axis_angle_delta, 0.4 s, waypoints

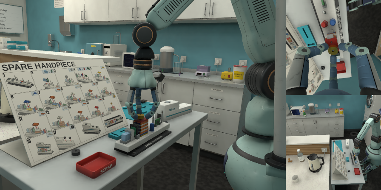R 316 207 105, 0 0 -100, -73 68 0, 30, tips 0 -22 146, 20 12 146, -20 11 146. Base. Camera -75 800 327, 53 -82 -22, -83 -55 4

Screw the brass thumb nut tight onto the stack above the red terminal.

position: 0.0 0.0 0.0; rotation: 0.01 -0.01 1.00 51.3; gripper: 2.2; thumb: 0.0 0.4 0.0; index: -0.4 -0.2 0.0; middle: 0.3 -0.2 0.0
